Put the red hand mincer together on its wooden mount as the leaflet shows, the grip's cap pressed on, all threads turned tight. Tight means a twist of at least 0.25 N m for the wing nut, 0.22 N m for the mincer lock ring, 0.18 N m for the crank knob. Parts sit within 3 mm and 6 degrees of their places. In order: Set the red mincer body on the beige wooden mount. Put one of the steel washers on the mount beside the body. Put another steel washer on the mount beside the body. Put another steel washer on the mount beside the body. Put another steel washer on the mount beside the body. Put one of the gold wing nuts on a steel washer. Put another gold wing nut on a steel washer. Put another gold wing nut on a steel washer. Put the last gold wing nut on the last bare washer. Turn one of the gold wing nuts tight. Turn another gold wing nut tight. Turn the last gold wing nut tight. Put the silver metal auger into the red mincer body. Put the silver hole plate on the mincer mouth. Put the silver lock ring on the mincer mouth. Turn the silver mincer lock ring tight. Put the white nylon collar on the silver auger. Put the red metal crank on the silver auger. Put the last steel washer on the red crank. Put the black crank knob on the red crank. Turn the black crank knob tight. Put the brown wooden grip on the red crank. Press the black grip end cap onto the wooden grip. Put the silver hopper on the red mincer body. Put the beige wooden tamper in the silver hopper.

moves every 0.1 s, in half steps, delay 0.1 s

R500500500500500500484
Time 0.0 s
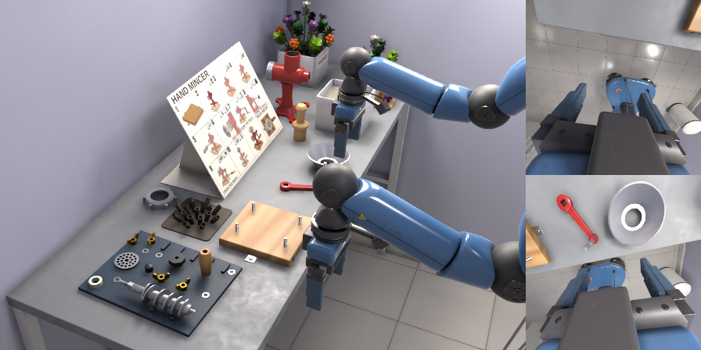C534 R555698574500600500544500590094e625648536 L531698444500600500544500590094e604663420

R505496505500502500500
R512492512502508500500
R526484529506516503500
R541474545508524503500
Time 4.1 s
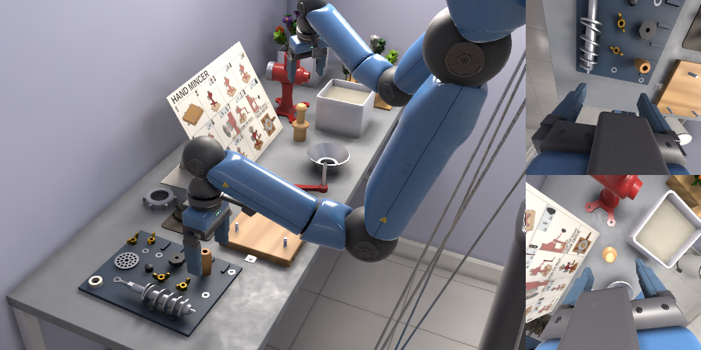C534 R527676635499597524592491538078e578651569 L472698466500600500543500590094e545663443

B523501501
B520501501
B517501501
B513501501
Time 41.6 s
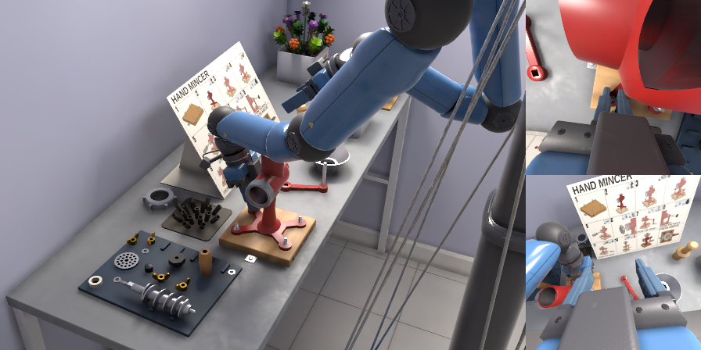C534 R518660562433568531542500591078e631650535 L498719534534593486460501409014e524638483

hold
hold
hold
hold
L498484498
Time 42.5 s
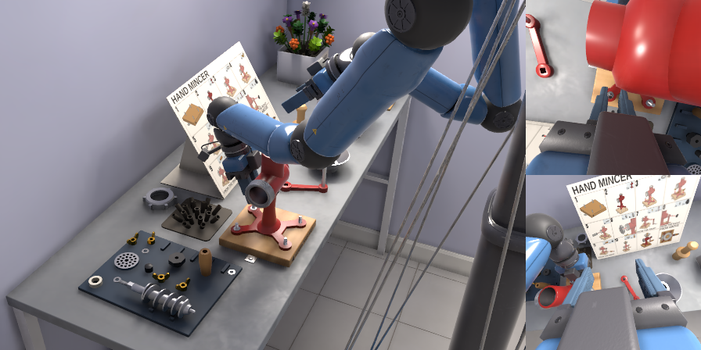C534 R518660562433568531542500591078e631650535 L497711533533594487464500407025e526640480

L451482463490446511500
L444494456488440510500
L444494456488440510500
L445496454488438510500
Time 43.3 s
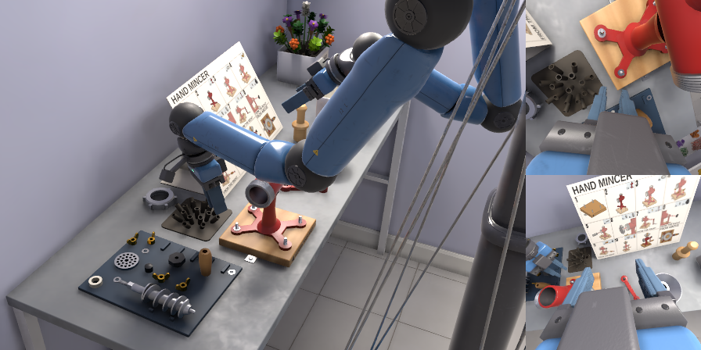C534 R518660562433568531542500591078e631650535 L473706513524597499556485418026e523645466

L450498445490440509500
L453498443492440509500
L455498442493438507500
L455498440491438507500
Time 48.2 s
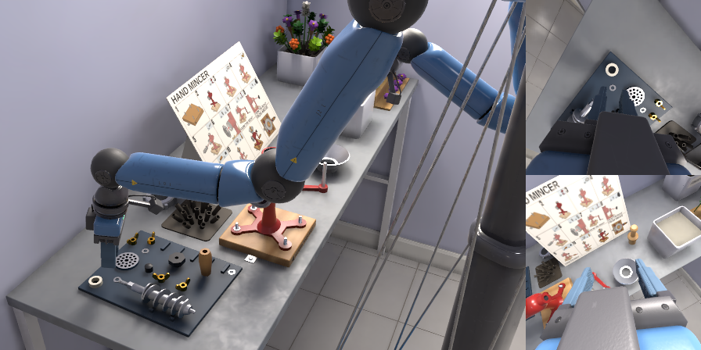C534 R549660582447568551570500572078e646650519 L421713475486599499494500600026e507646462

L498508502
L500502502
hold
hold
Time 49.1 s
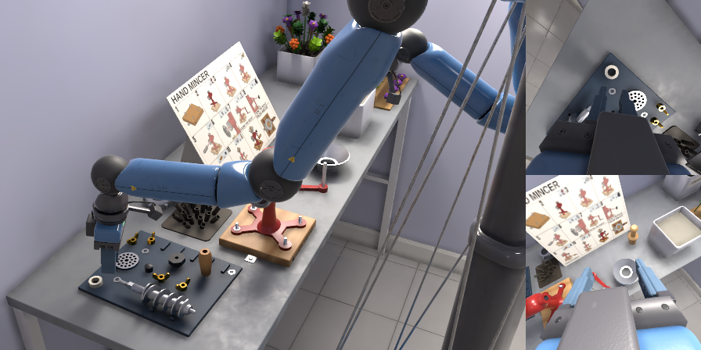C534 R549660582447568551570500572078e646650519 L421716476486599499494500600026e507646462

L500536500
L500532500
L500522500
L500514500
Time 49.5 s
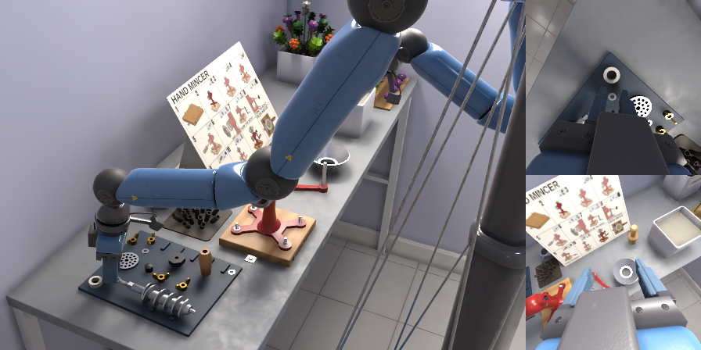C534 R549660582447568551570500572078e646650519 L421724476486599499494500600026e505645462

L500510500
hold
hold
hold
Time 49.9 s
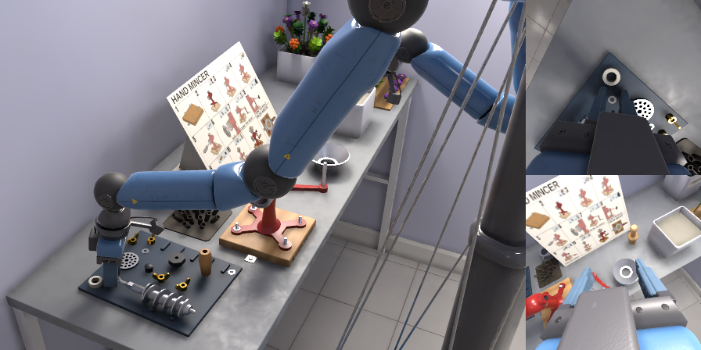C534 R549660582447568551570500572078e646650519 L421725476486599499494500600026e504645462

L500504500500500500474
hold
hold
hold
hold
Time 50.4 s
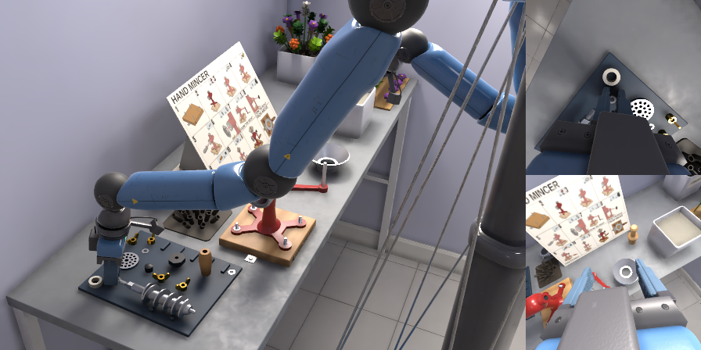C534 R549660582447568551570500572078e646650519 L421725476486599499494500600014e504645462

hold
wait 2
L502488500
L504470499
L515444496500502500500
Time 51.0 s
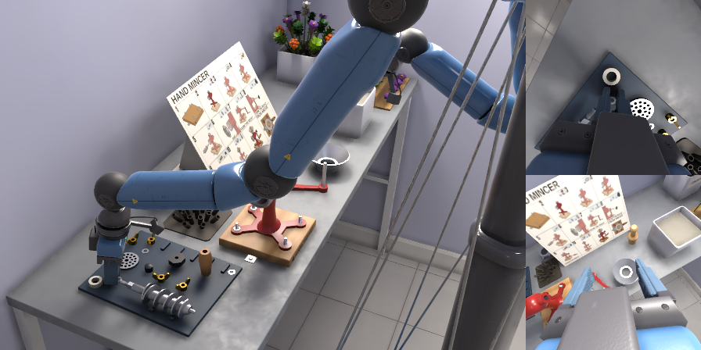C534 R549660582447568551570500572078e646650519 L421725476486599499494500600014e505645462

L533428495500504500500
L563426500498506502500
L590434509498506502500
L604444519498508500500
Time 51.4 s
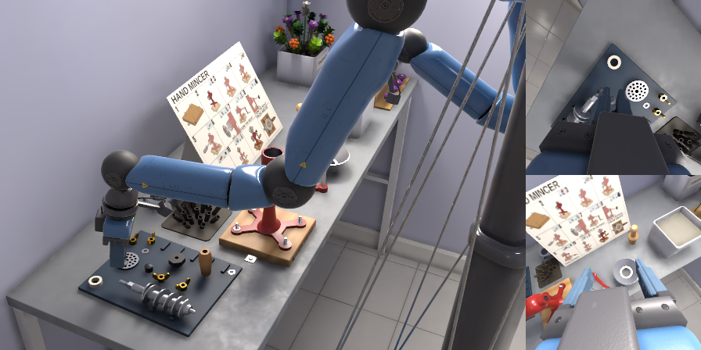C534 R549660582447568551570500572078e646650519 L428711475485599499496500600014e516650460

L607450528498508500500
L608456534498508500500
L608462536498508498500
L608464534498508500500
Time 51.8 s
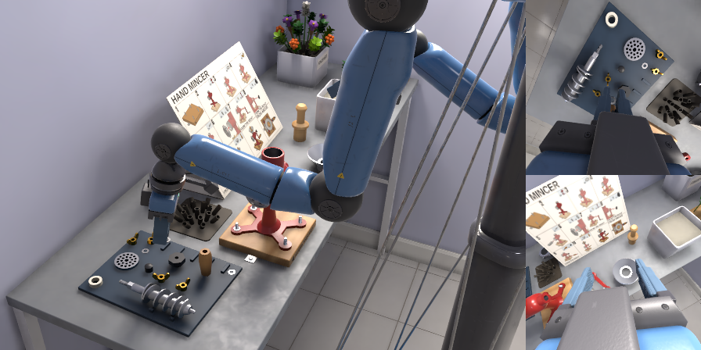C534 R549660582447568551570500572078e646650519 L451699481484599498502502600014e536654457

L610464531498508500500
L613466527498508500500
L614466523498508500500
L615468517498508502500
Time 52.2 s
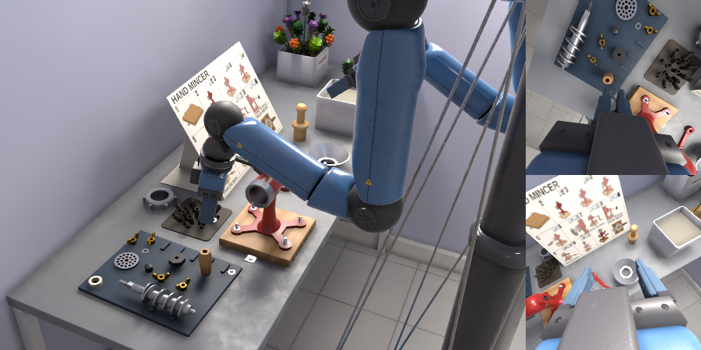C534 R549660582447568551570500572078e646650519 L475691488483598498508504600014e552654450

L616470511500510502500
L615472505499512504500
L614476499501512504500
L598490498505516507500
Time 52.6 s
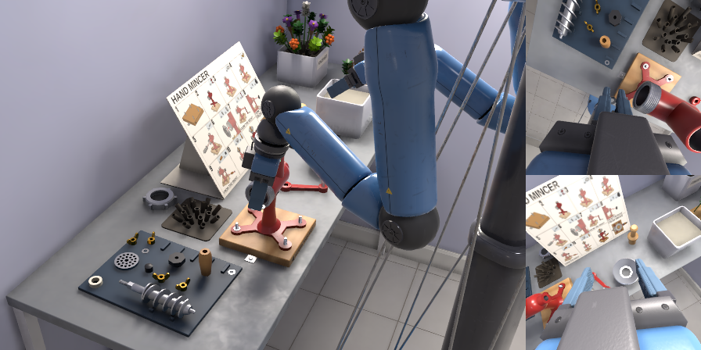C534 R549660582447568551570500572078e646650519 L501684491480598498515506599014e562650434

L581506501506520511500
L565524511508520512500
L531558532511522510500
L498588548511522510500
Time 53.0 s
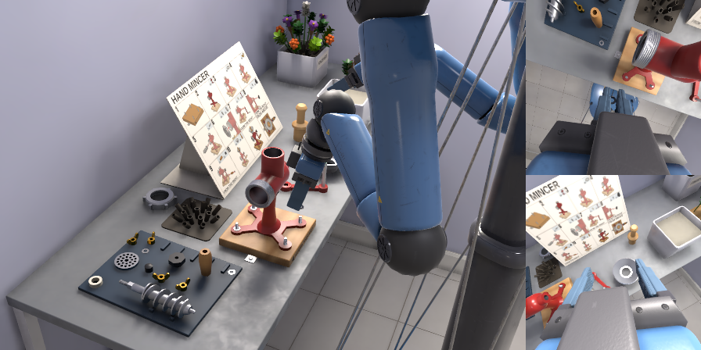C534 R549659581447568551570500572078e646650519 L519685491472596505528503596014e555643412

L473590552507516507500
L462578546505512507500
L469564529
L480552513502502502500
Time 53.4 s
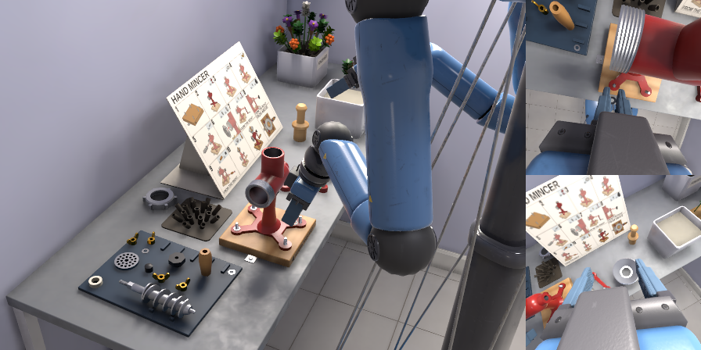C534 R549660582447568551570500572078e646650519 L514705502467593514540501591014e555646417

L489534504
L496518501
hold
hold
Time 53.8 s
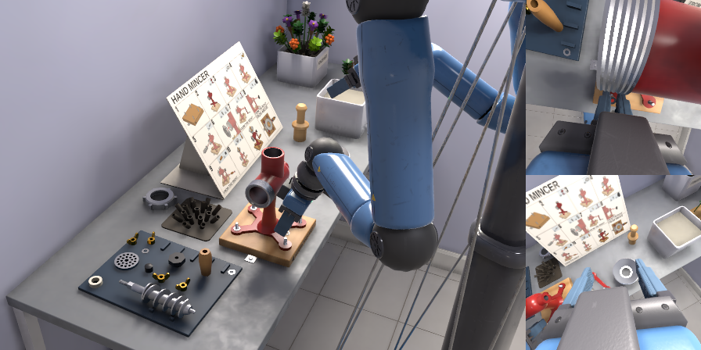C534 R549660581447568551570500572078e646650519 L512711503467593515541500591014e556646419

L502500500
hold
hold
hold
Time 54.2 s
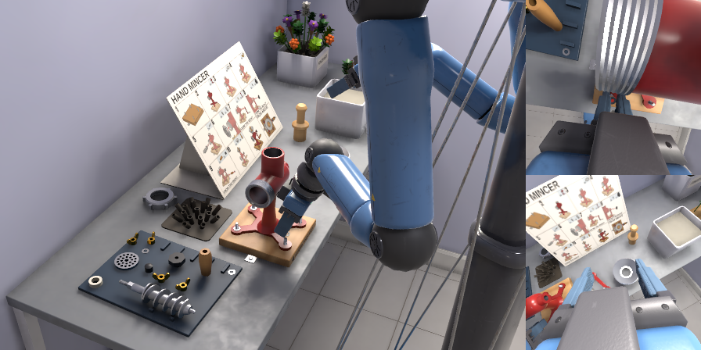C534 R549660582447568551570500572078e646650519 L512712503467593515541500591014e555646419

L500504500
L502510500
L502512500
L500510500
L498508500
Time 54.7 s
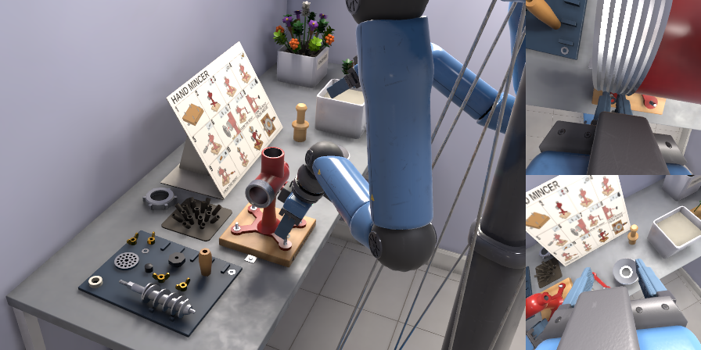C534 R549660582447568551570500572078e646650519 L512713503467593515541500591014e555647419

L496508501
L498508502
L500506500
L500508500
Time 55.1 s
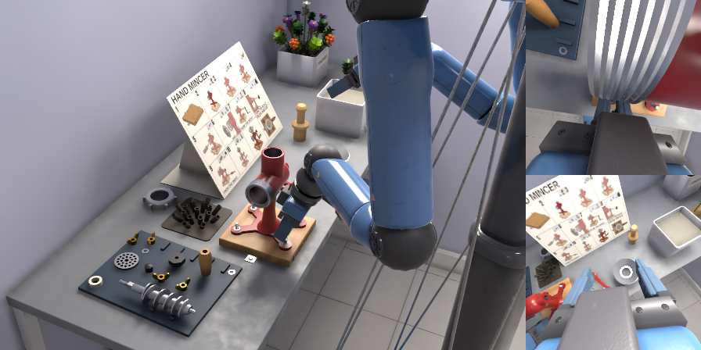C534 R549660582447568551570500572078e646650519 L512715503466593514541500591014e555647420

hold
L502502500
hold
hold
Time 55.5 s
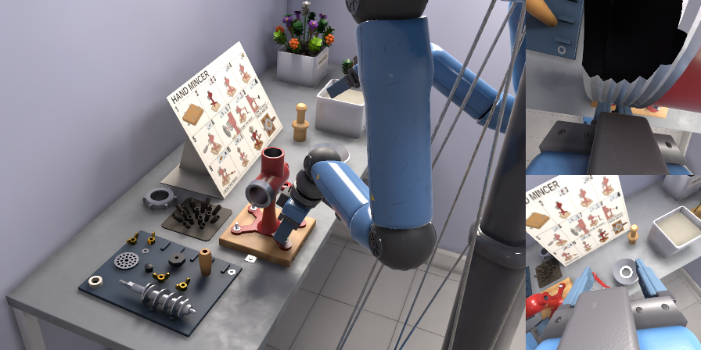C534 R549660582447568551570500572078e646650519 L512716503466593514541501591014e555647420

L500506500
L502512500
L502510500
L502508500
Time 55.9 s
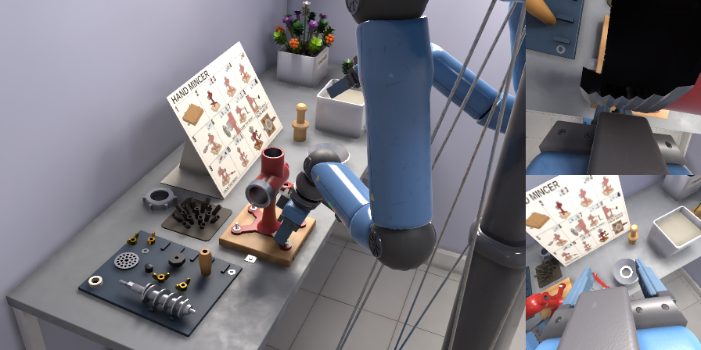C534 R549660582447568551570500572078e646650519 L512718503466593514541501591014e555647420

hold
hold
hold
L500500500502500500510
L500500500502500500508
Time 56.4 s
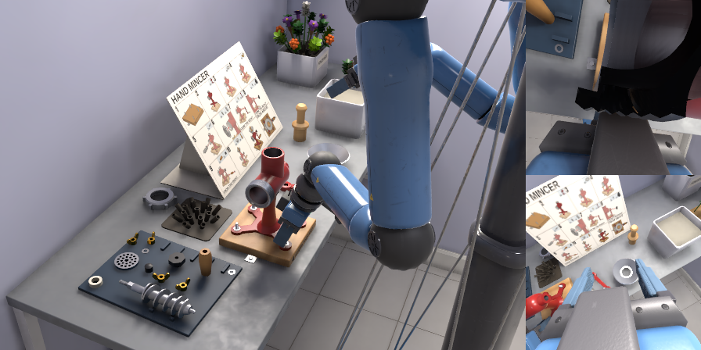C534 R549660582447568551570500572078e646650519 L512719503466593514541500591014e555647420

hold
hold
hold
hold
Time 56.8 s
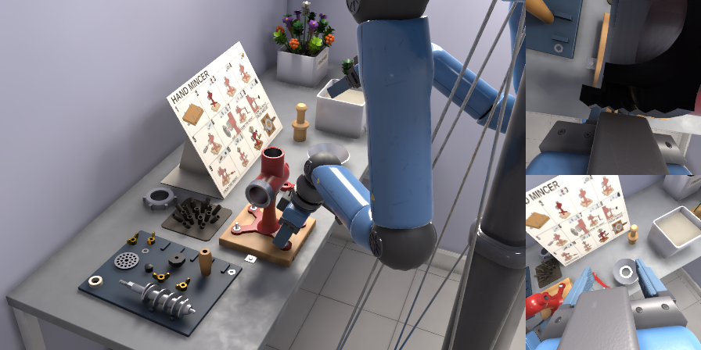C534 R549660582447568551570500572078e646650519 L512719503466593515541500591024e555647420

hold
hold
L502484500
L502466500500500500504
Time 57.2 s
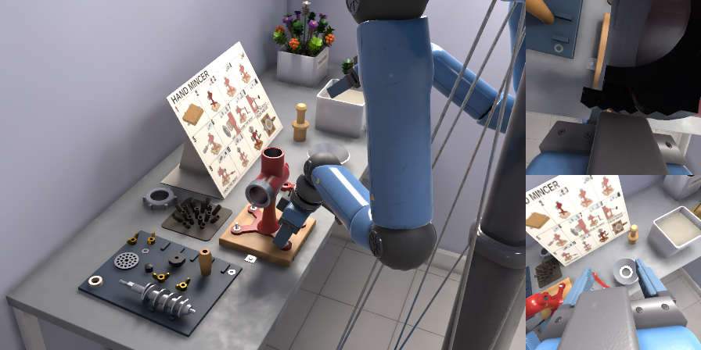C534 R549660582447568551570500572078e646650519 L512718503466593515541500591022e555647420

L503450507
L506440513500498502500
L512438526503496505500
L520438538505494507500
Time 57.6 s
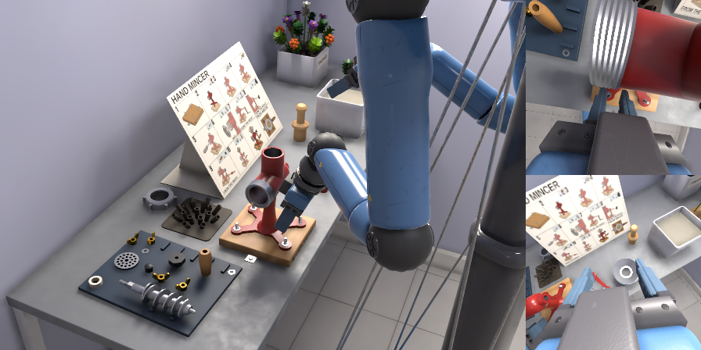C534 R549660582447568551570500572078e646650519 L513707505465592515540500592026e554647419

L531430548507490507500
L536420553511486508500
L528410553513484508500
L512404549511484508500
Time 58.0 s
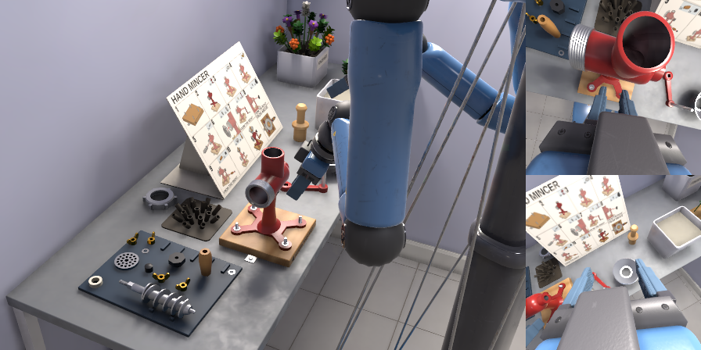C534 R549660582447568551570500572078e646650519 L520687517457588519530494595026e544650428

L497400540509480506500
L479402529508476501500
L445426513506474499500
L411456497505472497500
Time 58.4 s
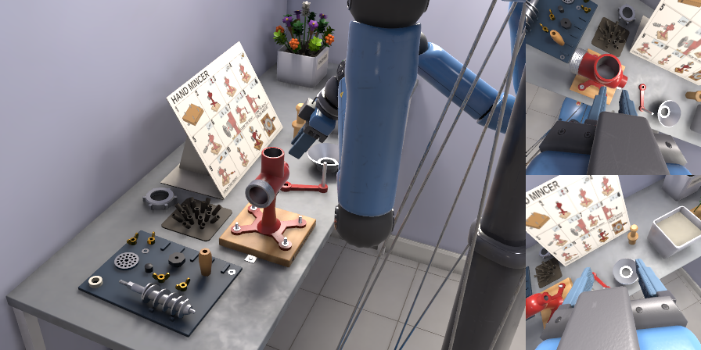C534 R549660582447568551570500572078e646650519 L517669524453586518516489598026e544653440

L397484487505472495500
L394510480503472494500
L398538477501472492500
L405558476500472490500
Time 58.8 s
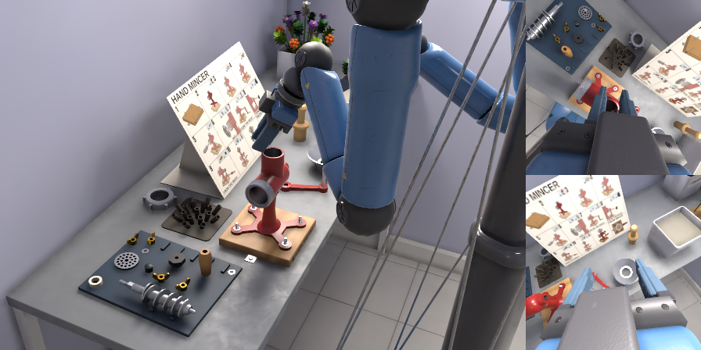C534 R549660582447568551570500572078e646650519 L495667521454588510494486599026e546654449

L409568473500470488500
L410570471500468486500
L412572469500470486500
L412574467502470486500
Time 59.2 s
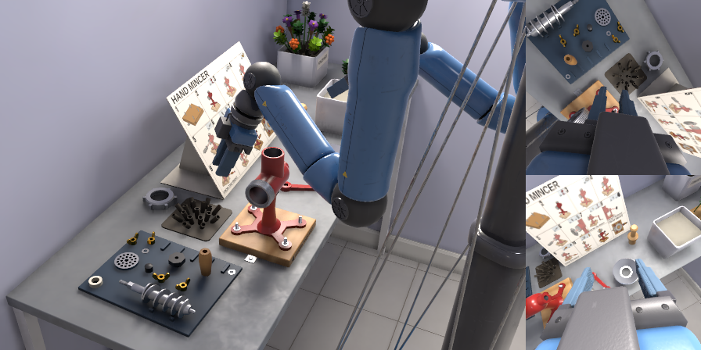C534 R549660582447568551570500572078e646650519 L475681515463593500470488595026e544654455

L413574465502470486500
L413572465500470486500
L414572467501470484500
L416572468502470486500
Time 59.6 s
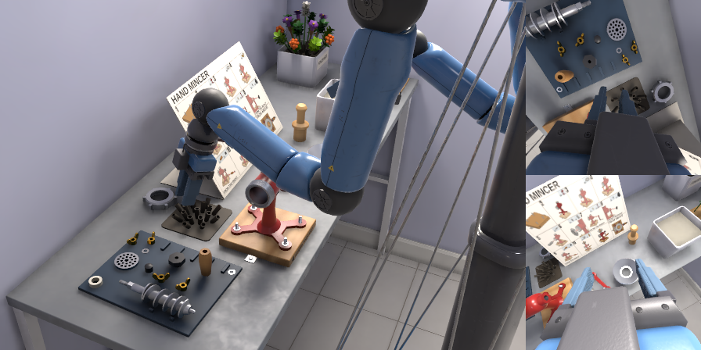C534 R549660582447568551570500572078e646650519 L455697508474596493448492585026e535654463

L418570466502470486500
L427564465502472486500
L440550468502476490500
L458538475501482492500
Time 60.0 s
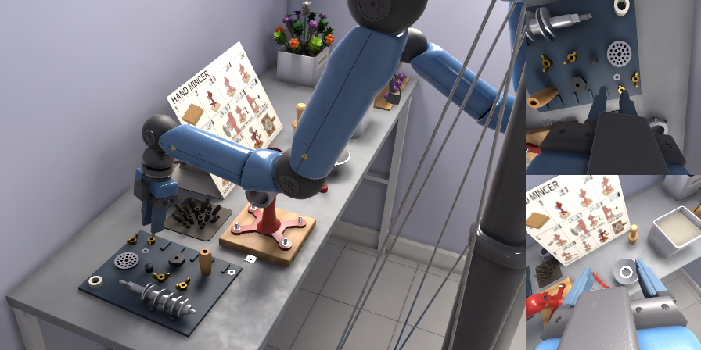C534 R549660582447568551570500572078e646650519 L438711501487599490430498572026e518650469

L477524482501490494500
L489510490500494498500
hold
L500502500
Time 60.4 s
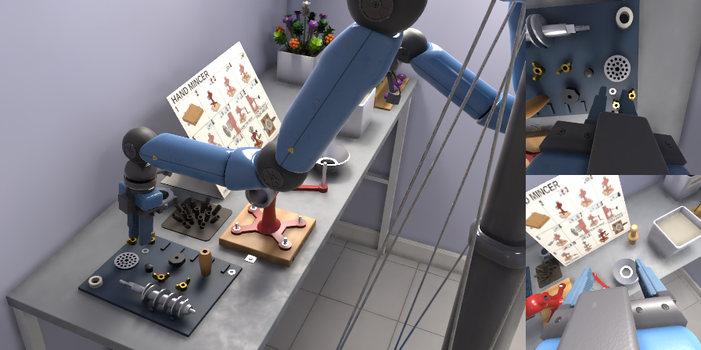C534 R549660582447568551570500572078e646650519 L433715497491599490425500566026e510646470

hold
L500500500
hold
hold
L500510500
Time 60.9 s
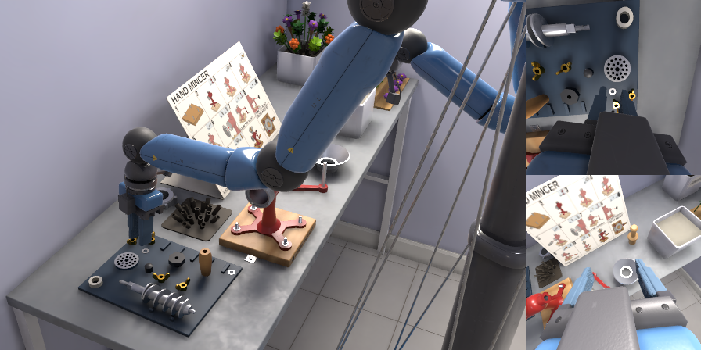C534 R549660582447568551570500572078e646650519 L433715497491599490425500566026e510646470

L500522502
L498530502
L498534502500502500500
L500532500
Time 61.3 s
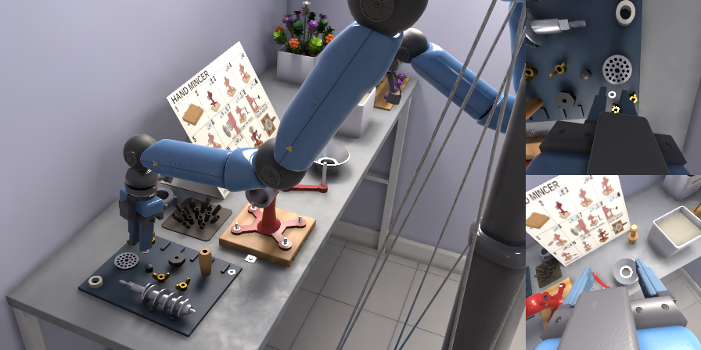C534 R549660582447568551570500572078e646650519 L433721498491599490425500566026e509646471

L500524500
L500514500
L500508500
hold
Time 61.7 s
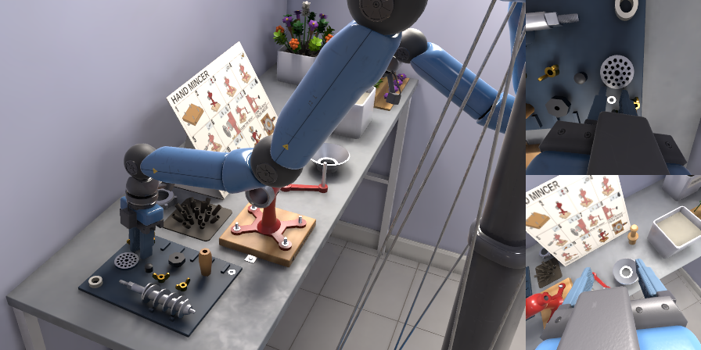C534 R549660582447568551570500572078e646650519 L432725498491599490425500566026e508645472

hold
hold
L502504500500500500474
hold
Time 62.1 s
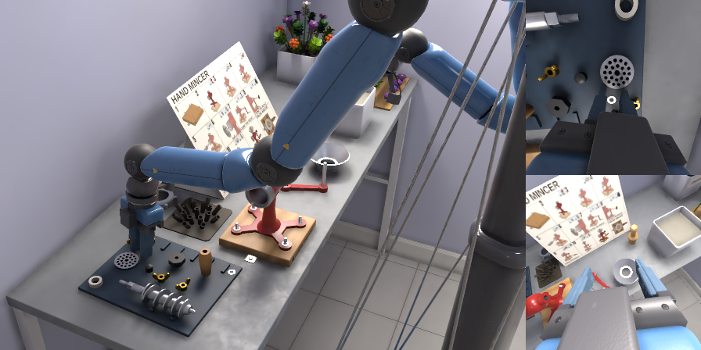C534 R549660582447568551570500572078e646650519 L432725498491599490425500567026e507645472

hold
L500504500
hold
hold
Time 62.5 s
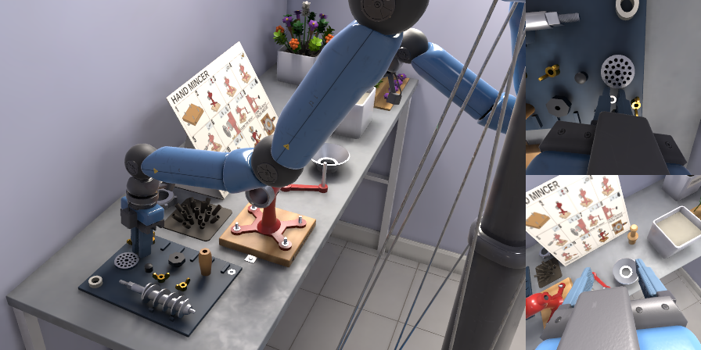C534 R549660582447568551570500572078e646650519 L433725498491599490425500567014e508645472

hold
hold
L500490498
L502474500
L510452514500504502500
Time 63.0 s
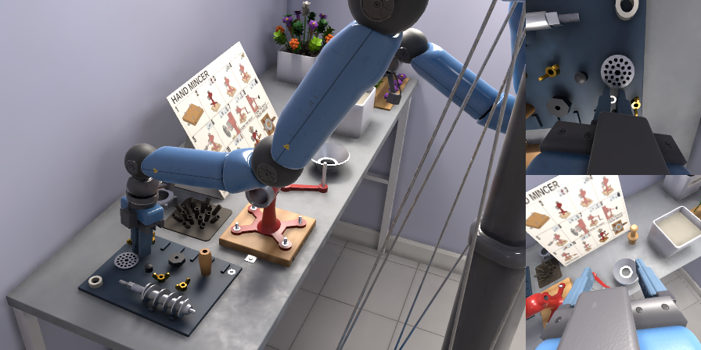C534 R549660582447568551570500572078e646650519 L433724498491599490425500567014e509646471

L525440531499510504500
L546446552501518506500
L565460572503526507500
L576466578501530508500
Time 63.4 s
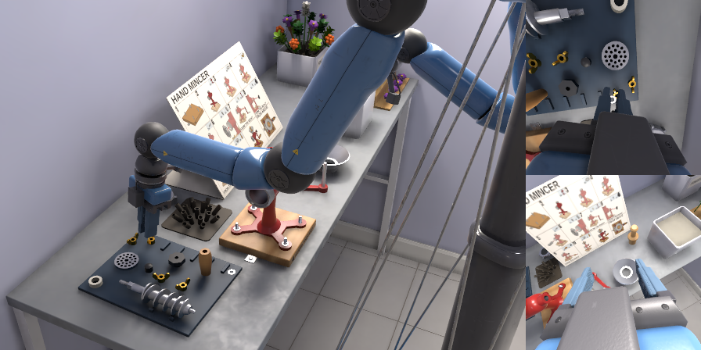C534 R549660582447568551570500572078e646650519 L440713506486599492433497574014e519649471

L581468576501530508500
L583470575501530506500
L583472571501530506500
L586472569499530506500
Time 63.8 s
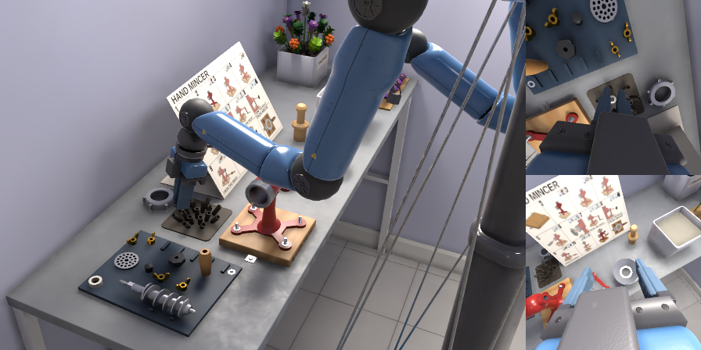C534 R549660582447568551570500572078e646650519 L458705523478597496452493587014e529652470

L588474567499530506500
L591476564499532506500
L595478561499532506500
L599480553499532506500
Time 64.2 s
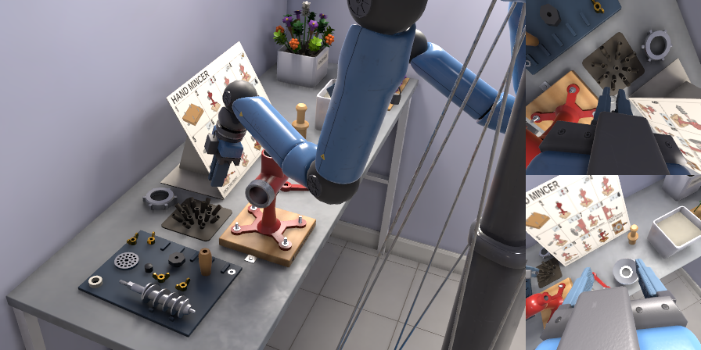C534 R549660582447568551570500572078e646650519 L475700536473596500472492596014e535653470

L600484545499532506500
L602490531499532504500
L603498515499532506500
L604508495499534506500
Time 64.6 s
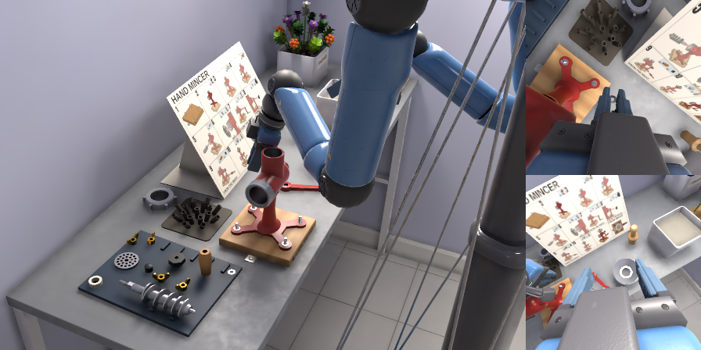C534 R549660582447568551570500572078e646650519 L500696546469595507499492600014e542654465

L601516476499536506500
L581524451499534506500
L555532428497532506500
L526534417493528505500
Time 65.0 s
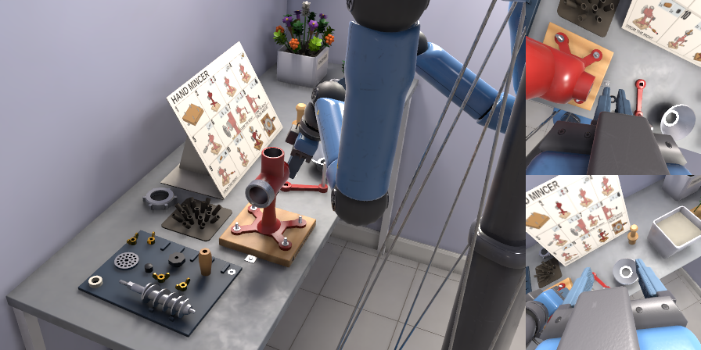C534 R549660582447568551570500572078e646650519 L519700541466593514523493597014e544654453

L507534420491522503500
L499538443494514501500
L497538469496508501500
L498528488
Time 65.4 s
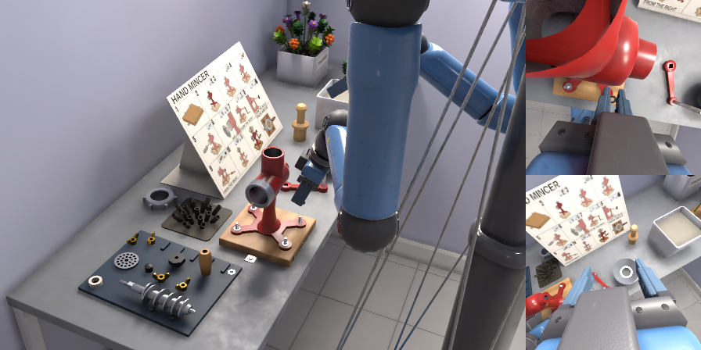C534 R549659581447568551570500572078e646650519 L522707525467593516539499592014e545653436

L500516498
hold
hold
hold
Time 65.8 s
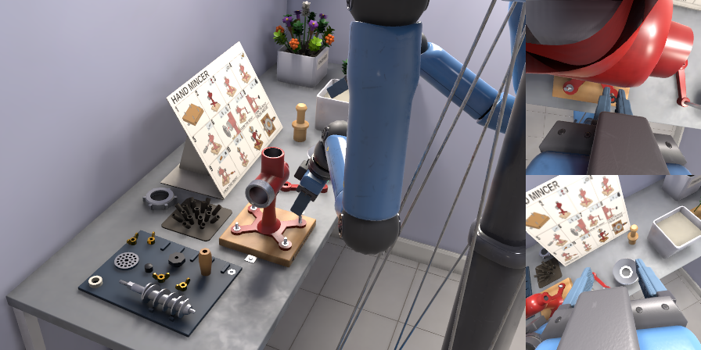C534 R549660582447568551570500572078e646650519 L522712523466593515541500591014e545652435

hold
hold
hold
L500506500500502500500
